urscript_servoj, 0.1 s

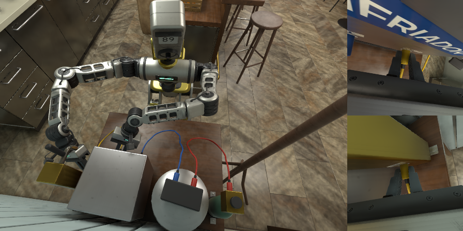R joints 112 59 -112 82 -62 50 -156, 593 -295 107, 51 42 -75, -2 -87 -50, 16. L joints 111 -2 -98 76 -93 57 -93, 512 -168 140, 47 -40 -79, -7 -90 42, 16. Torso joints 257. Base. Camera 710 82 838, -51 -3 -86, -9 100 1
servoj([1.9536, 1.0254, -1.9540, 1.4298, -1.0906, 0.8720, -2.7154]) # right
rq_move(218) # right
servoj([1.9345, -0.0362, -1.7133, 1.3346, -1.6279, 0.9909, -1.6224]) # left
rq_move(217) # left
set_torso([0.257])
set_base([0.000, 0.000, 0.0000])

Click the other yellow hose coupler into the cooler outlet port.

servoj([1.9570, 1.0279, -1.9550, 1.4374, -1.0918, 0.8816, -2.7151]) # right
rq_move(255) # right
servoj([1.9400, -0.0332, -1.7077, 1.3482, -1.6190, 0.9991, -1.6201]) # left
rq_move(255) # left
